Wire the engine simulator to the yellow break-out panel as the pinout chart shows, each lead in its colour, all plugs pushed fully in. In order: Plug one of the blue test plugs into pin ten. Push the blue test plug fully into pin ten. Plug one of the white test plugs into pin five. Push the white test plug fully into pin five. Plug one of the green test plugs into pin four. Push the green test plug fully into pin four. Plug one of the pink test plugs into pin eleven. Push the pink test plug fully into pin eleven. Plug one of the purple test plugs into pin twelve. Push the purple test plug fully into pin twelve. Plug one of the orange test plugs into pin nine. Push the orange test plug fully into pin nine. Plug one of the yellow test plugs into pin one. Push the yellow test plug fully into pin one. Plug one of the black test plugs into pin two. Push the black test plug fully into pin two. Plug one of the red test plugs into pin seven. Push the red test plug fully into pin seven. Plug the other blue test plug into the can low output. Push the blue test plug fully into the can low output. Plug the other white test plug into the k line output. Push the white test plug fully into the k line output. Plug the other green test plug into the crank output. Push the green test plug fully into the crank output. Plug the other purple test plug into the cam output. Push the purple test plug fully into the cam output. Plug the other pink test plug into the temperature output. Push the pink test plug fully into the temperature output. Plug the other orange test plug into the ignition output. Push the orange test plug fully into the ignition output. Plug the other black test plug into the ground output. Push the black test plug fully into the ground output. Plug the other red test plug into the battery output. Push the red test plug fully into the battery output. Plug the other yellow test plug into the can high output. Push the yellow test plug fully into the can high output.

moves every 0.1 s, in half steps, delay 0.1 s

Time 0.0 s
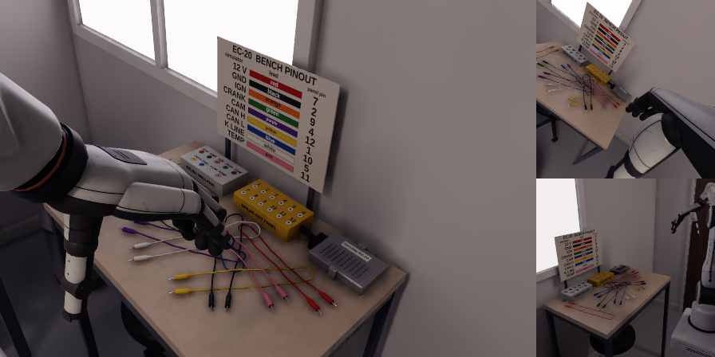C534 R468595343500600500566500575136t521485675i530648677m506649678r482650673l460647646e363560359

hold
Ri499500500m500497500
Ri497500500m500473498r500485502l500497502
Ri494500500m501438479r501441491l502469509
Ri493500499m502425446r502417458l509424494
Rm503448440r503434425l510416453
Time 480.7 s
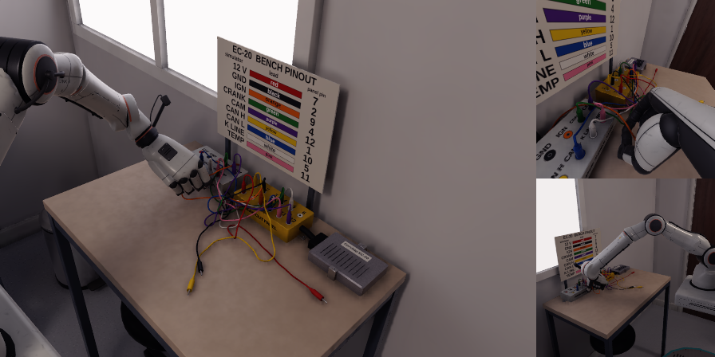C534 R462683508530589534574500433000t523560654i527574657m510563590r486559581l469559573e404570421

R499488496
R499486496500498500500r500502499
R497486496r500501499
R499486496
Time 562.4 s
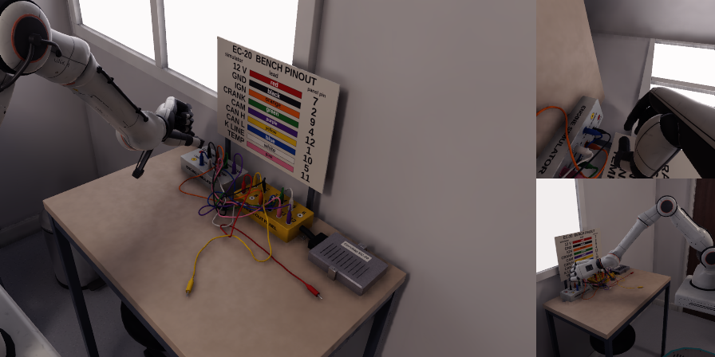C534 R458657527569551552442494582004t524548654i525586657m509562605r486557594l469555585e412549402

R509486380499496515500
R513490375497498517500
R515492375495498517500t500504500i500495500
R523494377495500517500
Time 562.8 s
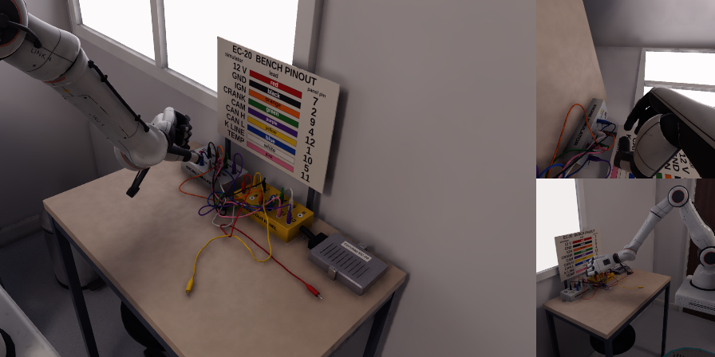C534 R460654498560559555440487579003t524549654i525584657m509562605r486557594l469555585e414536381

R533494384498502519500t500504501i500495500
R547498385498504521500t500503501i501495500
R558500391496504521500t500503500i501494500
R572502397496506521500t500504500i501494500
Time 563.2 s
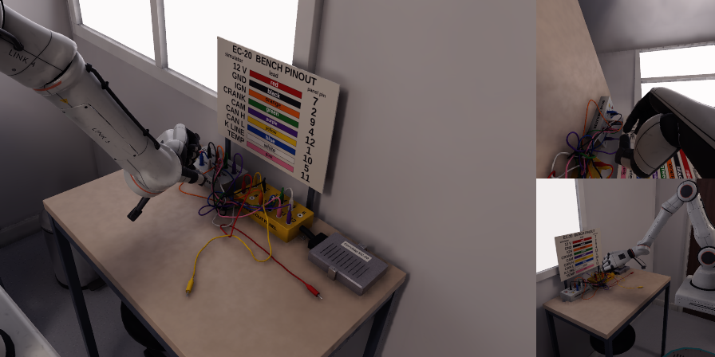C534 R469653474551567554443480580000t524554655i526578657m509562605r486557594l469555585e416531369

R576504400494506522500t500504500
R580504399492506522500t500504500
R581506401490506520500t500501499i500497499
R583508404488504521500t501506497i501492496m500500496r500500496l501501497
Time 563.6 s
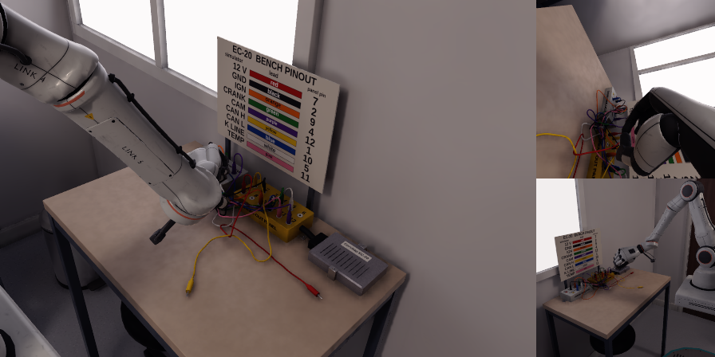C534 R486655453542576549449475582000t524557655i527575658m509562605r486557594l469555585e423532362

R587512414487502519500t500502499i500496498m500500495l502501496
R595518425485500517500t500502499m500500495r500500496l501501496
R599526434481496516500m500500496r500500496l500500496
R607534443476494515500t500502499i500498499m500501496r500501496l500501497
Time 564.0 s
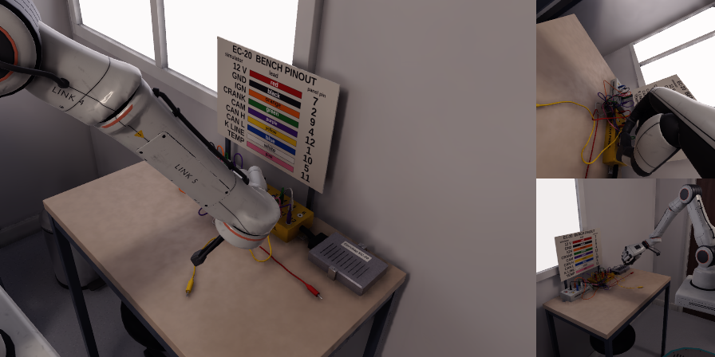C534 R505659437530586542451476584000t524557655i527574657m509562599r486557588l470556580e437538359

R611538450476492511500l500501498
R606538457473492507500t500501499i500499499m500500499
R599540465472492503500
R591542474476494501500
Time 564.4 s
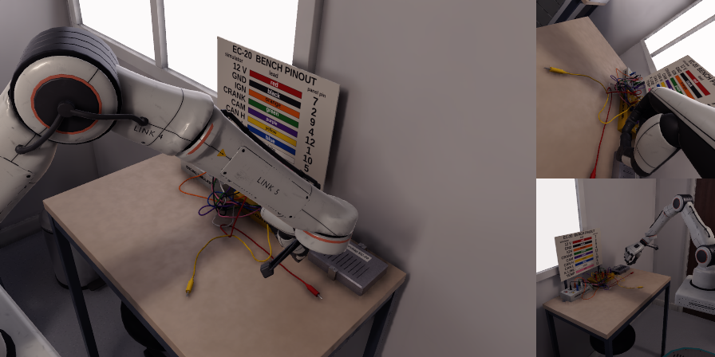C534 R525667428522593529447487584000t524556655i526574657m509563596r486558586l470557578e450548360

R579544485480494500500i501499499
R558540495485496499500
R541536502489498496500
R525524503493498495500
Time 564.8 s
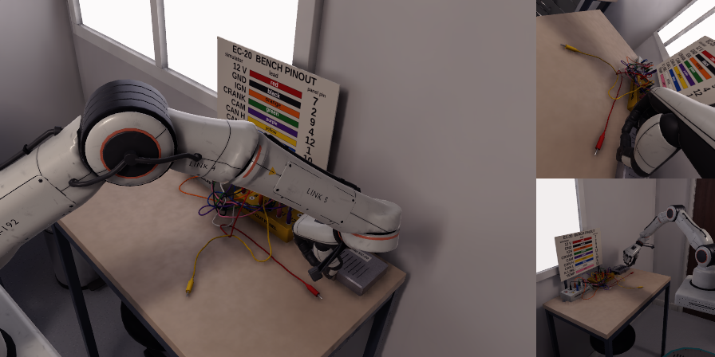C534 R540676425520596518443496582000t524556654i527574657m509562596r486558586l470557578e463563364

R515514503495498497500
Ri500498499
hold
hold
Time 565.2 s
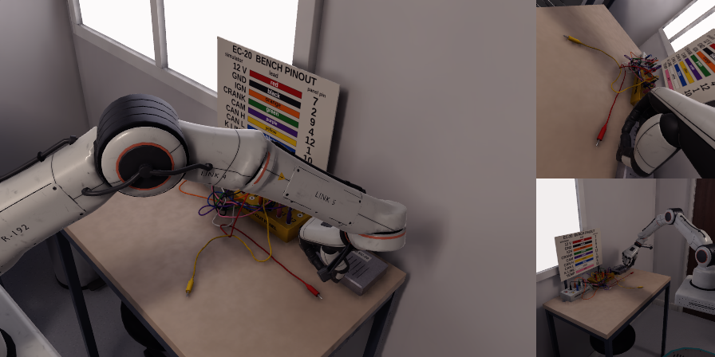C534 R543679426521597515442500581000t524556654i527574657m509562596r486558586l470557578e466568365

hold
hold
R496500501
hold
R496498501
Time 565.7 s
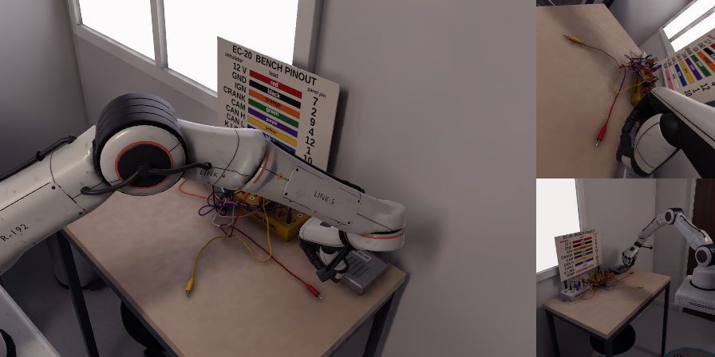C534 R543679426521597515442500581000t524556654i527574657m509562596r486558586l470557578e466568365

hold
hold
R498512500
R498526500
R498542498
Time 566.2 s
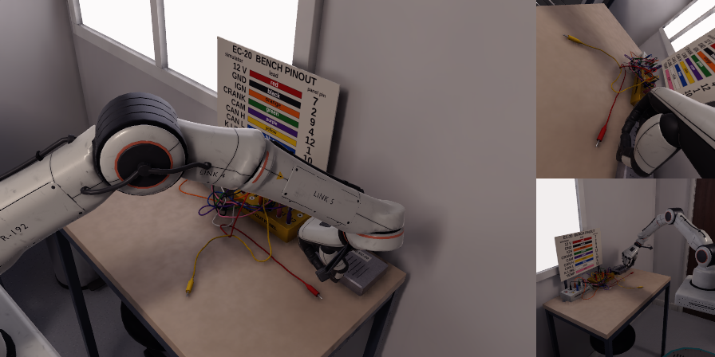C534 R543681426521597515442500581000t524556654i527574657m509562596r486558586l470557578e466569366

R498546498
R495542497
R495528497500502500500
R490514492500504500500
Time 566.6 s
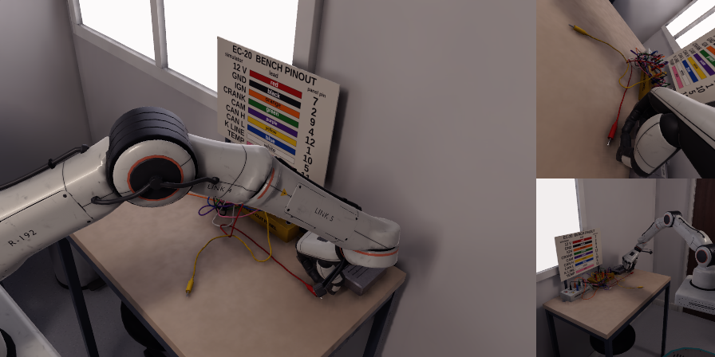C534 R543690426521597515442500581000t524556654i527574657m509562596r486558586l470557578e468573366

R481506485500506498500
R470500479500510498500
R463500475500516500500t501506497i501495497m500500501r499500500l500500501
R460500471500520500500t503516492i503486491
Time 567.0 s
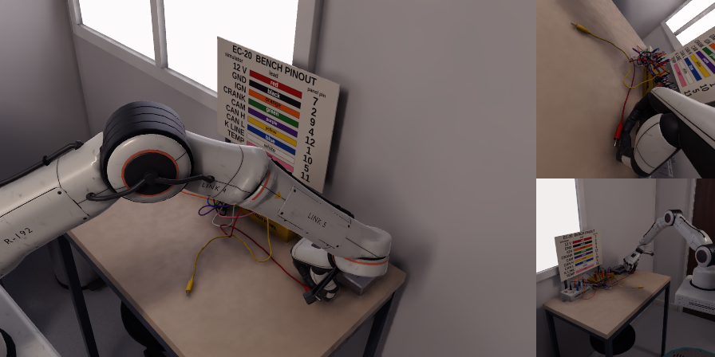C534 R538692423522597514447500585000t524556654i527574656m509562596r486558586l470557578e465567364

R458500471500520500500t504524486i504478485m500500498r500501498l500500498
R456498474500518500500t504525486i505477485m500500496r500501496l501501497
R459498477500518500500m500500496l501501497
R459498479500518500500m500501496r500501497l500501497
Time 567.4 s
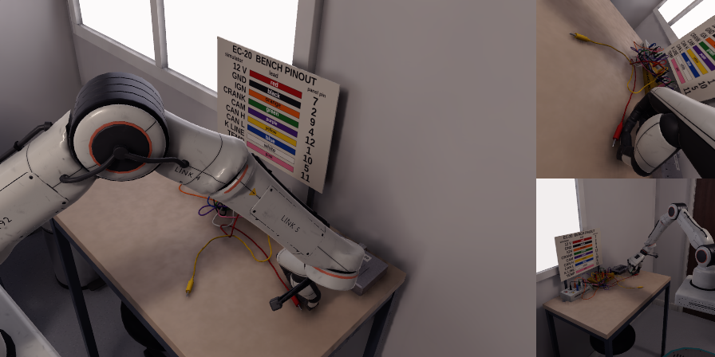C534 R530692416524597510461500592000t524558654i527572655m509562594r486559583l469558576e459557361

R459498479500518500500m500501497r500501497
R466498484500514500500m500501497r500502498l500501498
R475496488500510500500t504522486i504480486m500501497r499501497l500501498
R489488494t504517489i504484489m500501496r499501497l500501497
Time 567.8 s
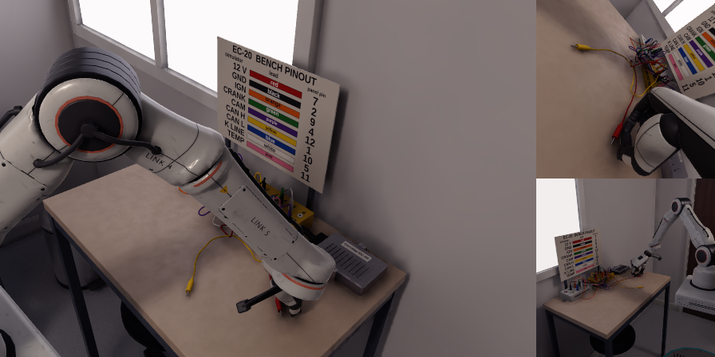C534 R522692412525596508472500596000t524558654i527572655m509563589r486560580l469559573e454551359

R500478498498500502500t503512492i503489492m500501496r500501497l500501497
R504470501496494503500t502507495i502493496m500501496r500501497
R503466504494488503500t501505496i502497497l499501498
R495472505493478503500t501500498i501502499m500499503r500499502l500499502
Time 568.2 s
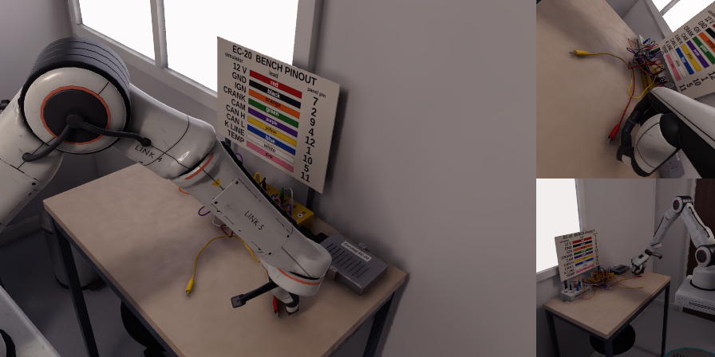C534 R522688412524597507471501596000t524557653i527572655m509565584r486561576l468560569e452549359

R491480506489470506500t500493500i500510501m500497512r500497511l502496509
R489488504487466509500t499487502i498515503m499497518r500496514l502495512
R488488502487464509500t499489502i497512502m500499510r500498509l501498508
R488488502487464507500t500495501i498505501m500500509
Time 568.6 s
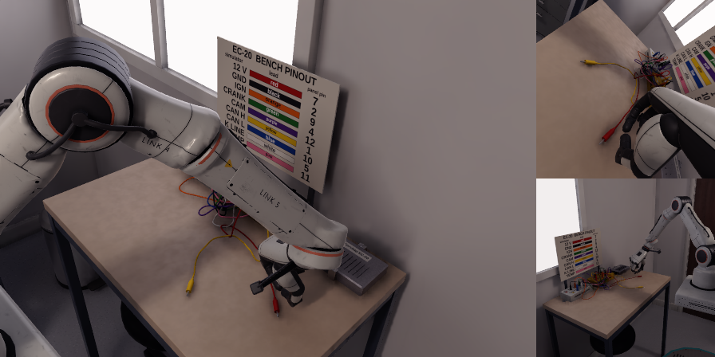C534 R520684413519598504450506586004t524548654i527586657m509561599r486557588l469556580e454552362

R489486504487464507500r500500503l501500502
R487488505487464509500t501501500i500499500l501500502
R487486505487466509500r500500503l501500502
R487488505485466507500t500502501r500500502l501500502
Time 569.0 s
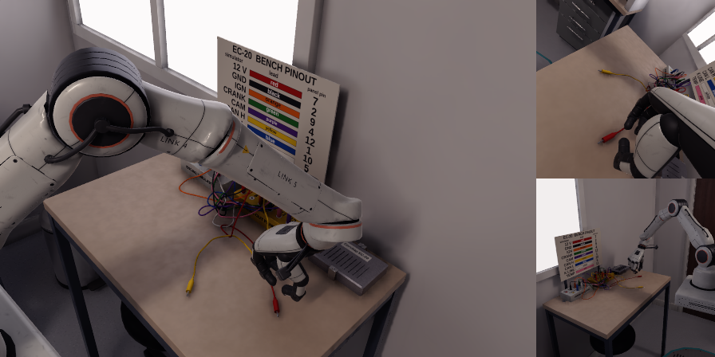C534 R518682414514599500430510571008t524545654i526588657m509561605r486557592l469556582e456555366

R487488505487464507500
R487488507487464509500t500501500
R487486507487464509500
R489490504487466507500t500501500
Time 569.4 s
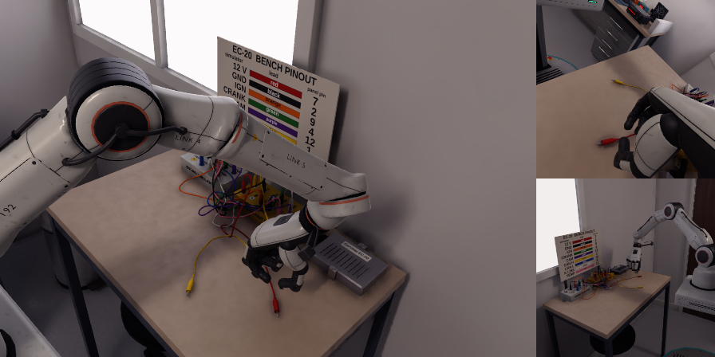C534 R515679415510599492412512545006t524547655i526587657m509561605r486557594l470556584e458562373

R491494504487466507500
R494498503487466507500
R496502503485466507500
R498504502485464507500
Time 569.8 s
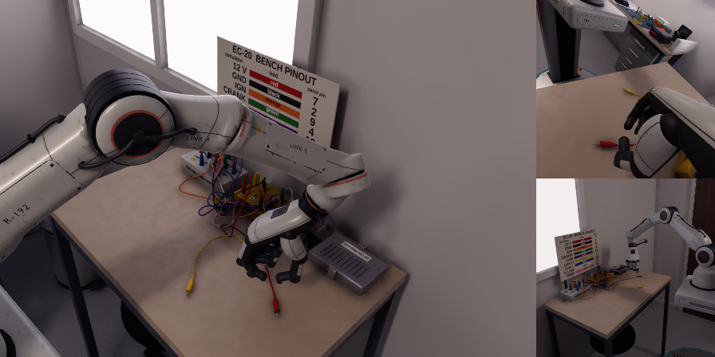C534 R513678415508599486403511522005t524548655i526587657m509561605r486557594l470556584e459566378

R498506502487464507500
R496506503487466507500
R498504500487466507500
R498504500487466507500
